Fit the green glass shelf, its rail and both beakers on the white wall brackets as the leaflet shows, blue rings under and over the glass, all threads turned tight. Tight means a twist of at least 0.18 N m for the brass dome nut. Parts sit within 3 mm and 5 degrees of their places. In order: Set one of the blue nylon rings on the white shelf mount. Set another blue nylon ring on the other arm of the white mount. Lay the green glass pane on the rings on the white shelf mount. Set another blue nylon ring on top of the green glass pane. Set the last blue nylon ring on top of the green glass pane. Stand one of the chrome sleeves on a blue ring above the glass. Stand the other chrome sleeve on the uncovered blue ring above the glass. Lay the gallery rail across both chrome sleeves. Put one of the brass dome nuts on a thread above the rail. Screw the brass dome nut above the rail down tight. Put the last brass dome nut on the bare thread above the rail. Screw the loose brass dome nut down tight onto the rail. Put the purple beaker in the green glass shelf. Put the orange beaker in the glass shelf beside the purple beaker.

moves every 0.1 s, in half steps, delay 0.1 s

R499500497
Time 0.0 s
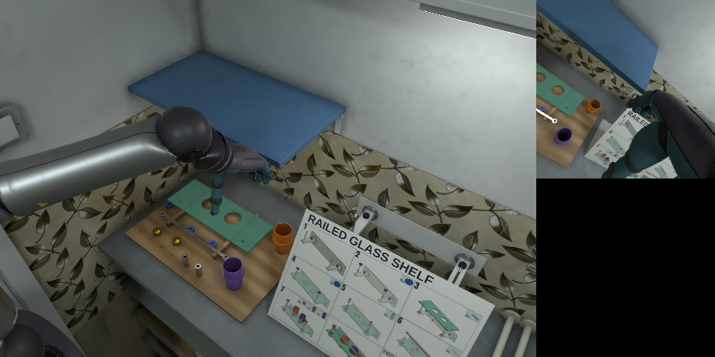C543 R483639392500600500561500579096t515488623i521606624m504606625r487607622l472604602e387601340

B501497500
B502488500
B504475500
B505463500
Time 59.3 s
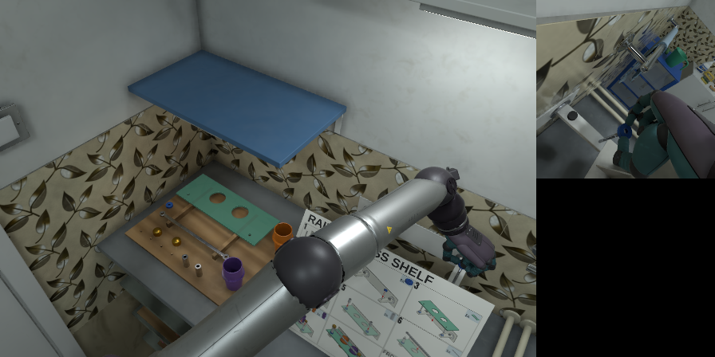C543 R604689382500600500588500453009t518530606i518563608m507545562r490543556l478542551e511625336

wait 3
R496500499
hold
hold
R496498499
hold
hold
R496500499
R496504499
R498506499
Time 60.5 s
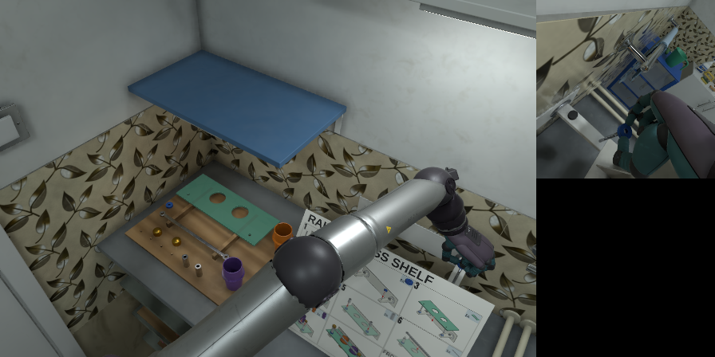C543 R604690382500600500588500453009t518530606i518563608m507545562r490543556l478542551e511624336

R499508497
R499510497
R499510497
R499510497
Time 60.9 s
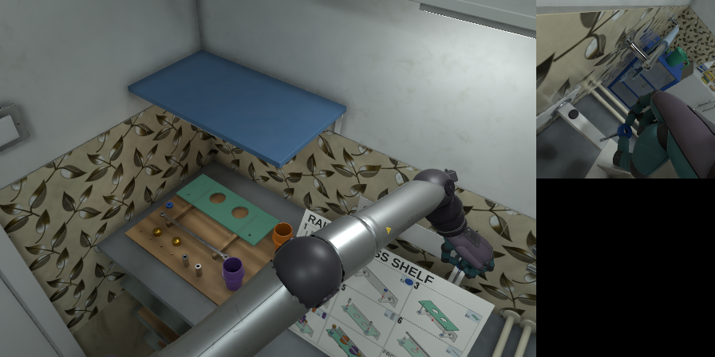C543 R604691382500600500588500453009t518530606i518563608m507545562r490543556l478542551e511625336

R498510499
R498510499
R498510499
R496508499
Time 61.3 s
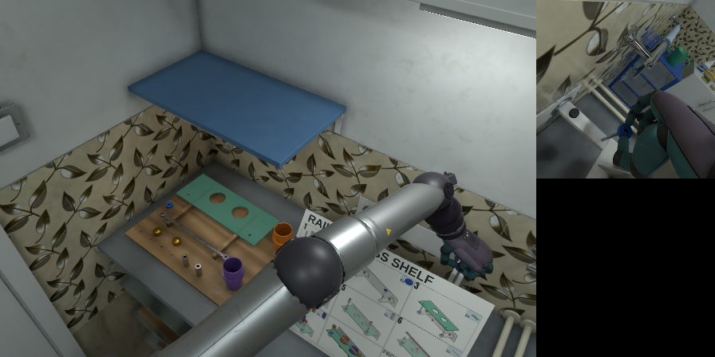C543 R604693382500600500588500453009t518530606i518563608m507545562r490543556l478542551e511625336

hold
hold
hold
R499510497
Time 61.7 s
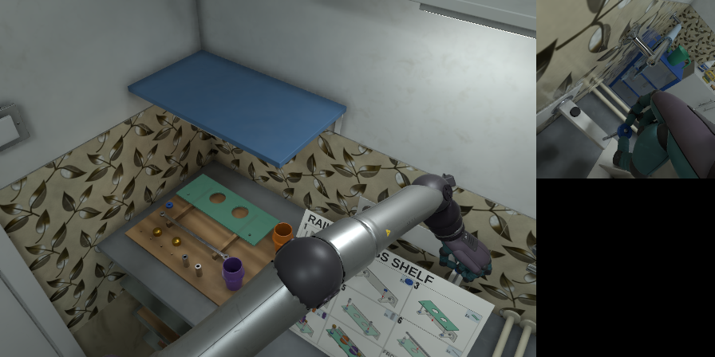C543 R604694382500600500588500453009t518530606i518563608m507545562r490543556l478542551e511625336

R499524497
R499546497
R498562499
R498570499e516528503
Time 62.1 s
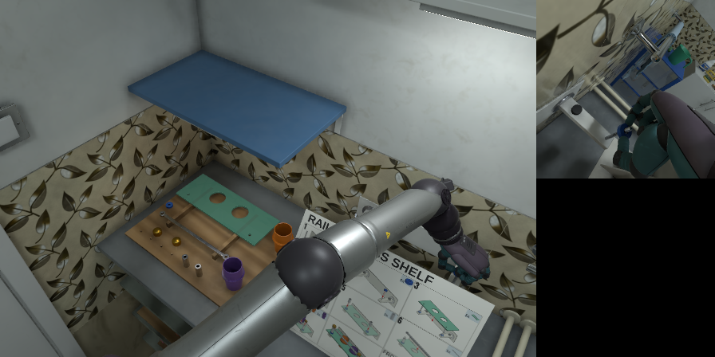C543 R604698382500600500588500453009t518530606i518563608m507545562r490543556l478542551e511626336

R498566499
R499552497
R496536499502500501500
hold
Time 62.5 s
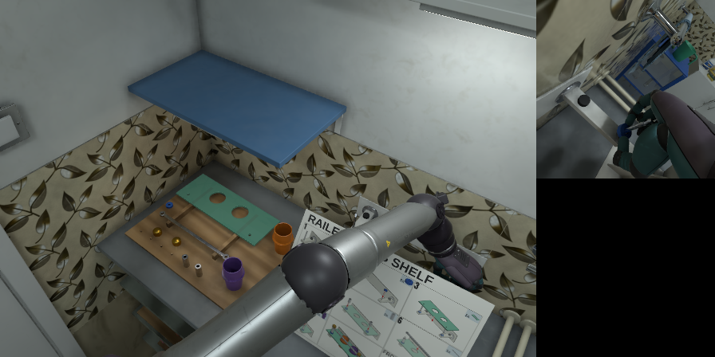C543 R604708382500600500588500453009t518530606i518563608m507545562r490543556l478542551e513630337

R498508499
hold
hold
hold
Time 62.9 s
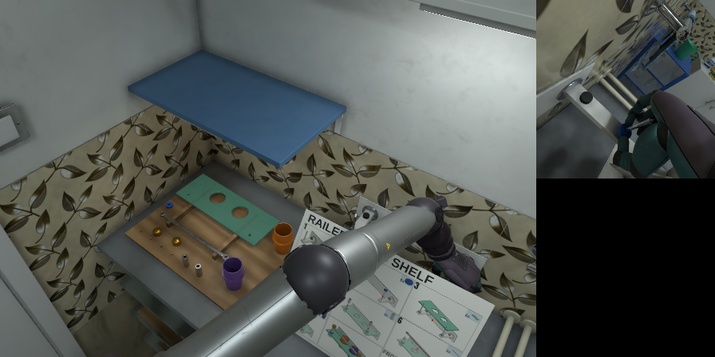C543 R604710383500600500588500453009t518530606i518563608m507545562r490543556l478542551e514631337

hold
Rt500501500i500497499
Rt501500500i500499500
Rt500498500i500502500
Rt499496500i500504500
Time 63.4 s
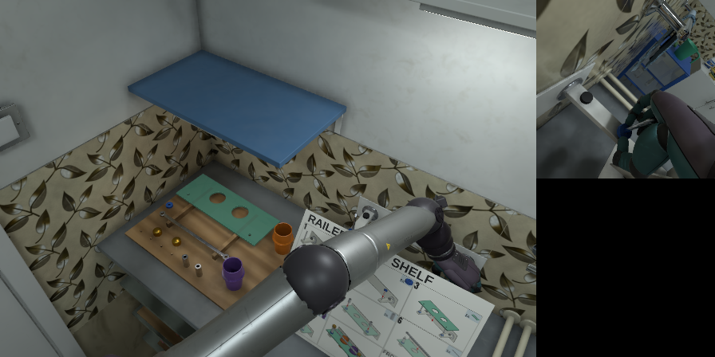C543 R604710383500600500588500453009t518530607i518563608m507545562r490543556l478542551e514631337

Rt499493501i500507499m500499503r500499502l500499501
Rt499495500i499506500m500499507r500497503l501497503
Ri499503500m500499508r500499505l500498505
Rt500500499m500500506r500499503
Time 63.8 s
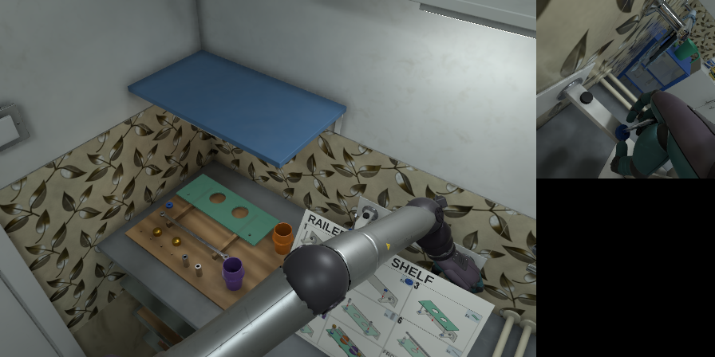C543 R604710383500600500588500453019t517523607i517570608m507544567r490541558l479539553e514631337

R497494497m500500505r500500502l500500502
R497488497r500500502l501500502
R499476497r500500502
R498462499r500500502
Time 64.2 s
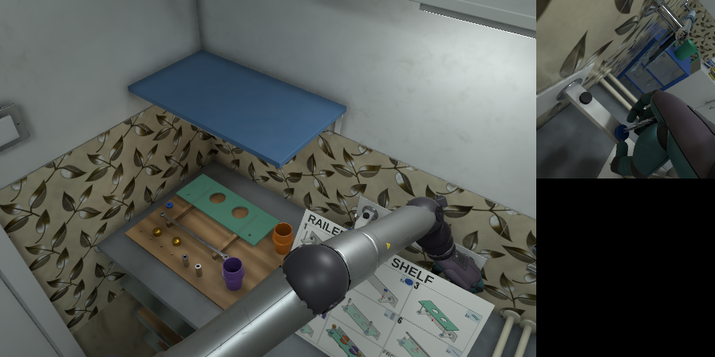C543 R604709382500600500588500453018t517523606i517570608m507543573r490541562l479539556e514630337

R498446499r500500502l500500502
R498432499r500500502
R498426499m500500501r500500502l500500502
R498426499
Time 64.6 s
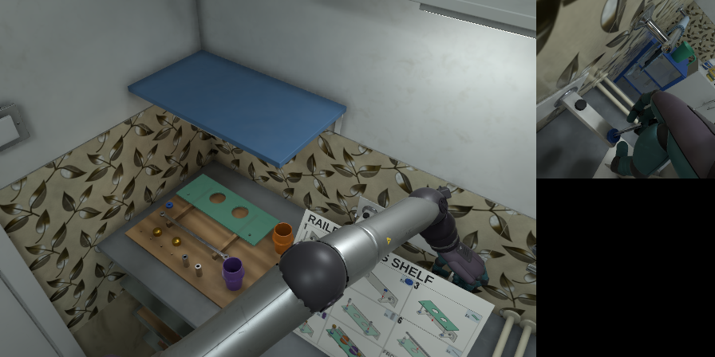C543 R604701382500600500588500453018t517523606i517570608m507543574r490541564l478539559e513628336

R498434499r500499501
R497446497
R497462497
hold
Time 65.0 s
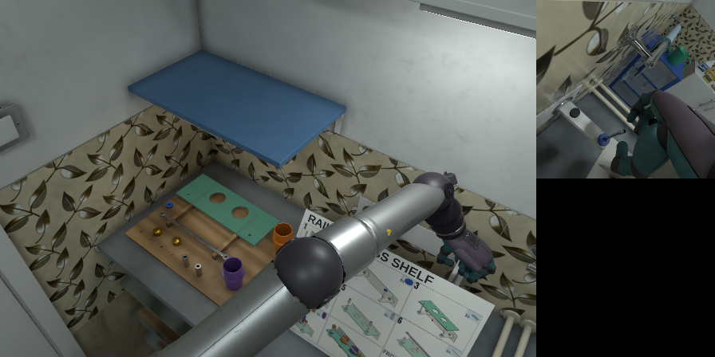C543 R604692382500600500588500453018t517523606i517570608m506543575r490540566l479539559e511625336

hold
hold
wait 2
Rt500498504i500503506m499500504
Rt501489513i501514514m499505522
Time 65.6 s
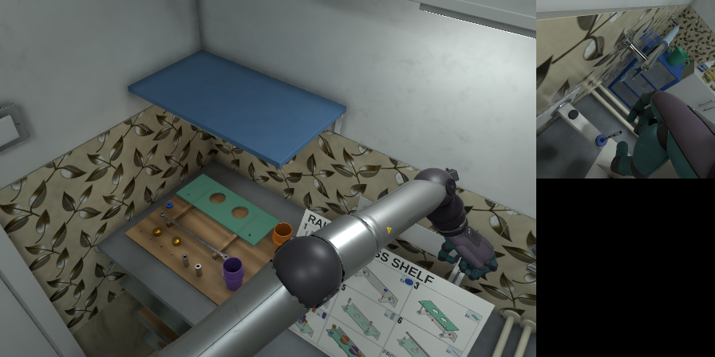C543 R604690382500600500588500453018t517523606i517570608m506543575r490540566l479539559e511624336

Rt502476517i503527516m498528543
Rt498469511i505528509m499552543
Rt498476504i506520502m500551526
Rt498489500m503536507
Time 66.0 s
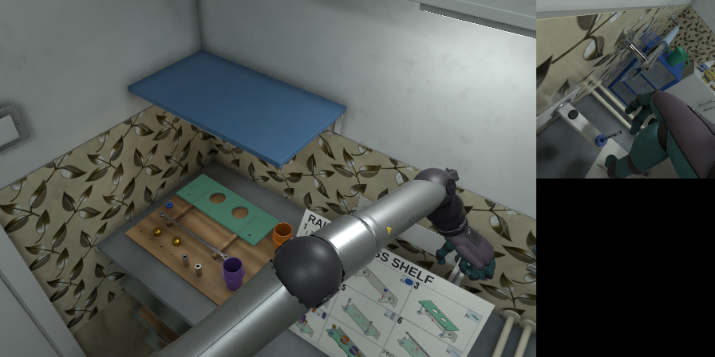C543 R604690382500600500588500453067t518501624i519598625m503569618r490540566l479539559e511624336

Rt499496499m502517500
Rm501508500
hold
hold
